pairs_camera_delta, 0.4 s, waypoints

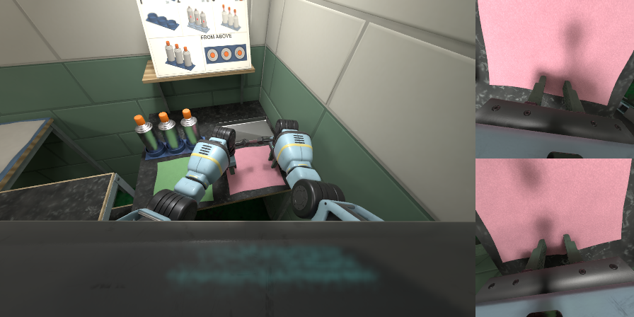R 165 18 786, -10 64 76, -18 -77 61, 35. L -28 46 762, 11 61 79, 18 77 -62, 34. Base. Camera 637, 0 -63 -78

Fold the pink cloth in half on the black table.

R: position x=+0 y=+1 z=+2 grip=-12 | L: position x=+0 y=+0 z=+2 rotation rx=+0.0 ry=-0.3 rz=-0.4 grip=-6 | base forward=+0 left=+0 turn_left=+0.0
